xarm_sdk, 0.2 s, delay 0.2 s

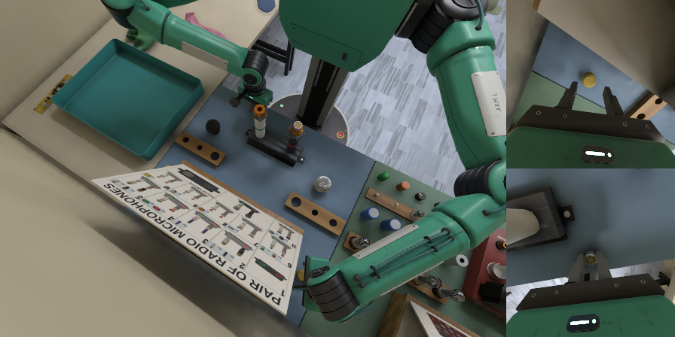R 338 -126 23, 1 -1 -100, -1 -100 1, 23. L 734 288 58, 0 -5 -100, -91 -41 2, 50. Base. Camera 735 149 745, -26 -21 -94, -54 84 -4
right.set_servo_cartesian([338.3, -126.0, 23.5, 179.5, -0.6, -0.3])
right.set_gripper_position(175)
left.set_servo_cartesian([733.8, 288.0, 58.5, 178.8, -2.5, -66.0])
left.set_gripper_position(389)
base.move(0.0, 0.0, 0.0)

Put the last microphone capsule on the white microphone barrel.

right.set_servo_cartesian([337.8, -125.9, 23.1, 179.5, -0.5, -0.3])
right.set_gripper_position(0)
left.set_servo_cartesian([737.8, 282.3, 50.1, 178.8, -3.9, -67.5])
base.move(0.2, -0.1, 0.0)
